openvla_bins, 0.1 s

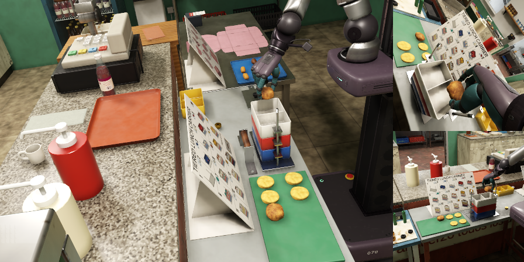R 245 -137 1278, 7 78 62, -77 44 -46, 32, tips 15 14 124, 14 79 125, 6 45 63, -10 42 56, -22 41 51. Base. Camera 872, -13 -82 -56

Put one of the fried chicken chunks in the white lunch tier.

129 130 130 128 128 128 47 128 128 128 128 128 128 128 128 128 128 128 128 128 128 128 128 128 128
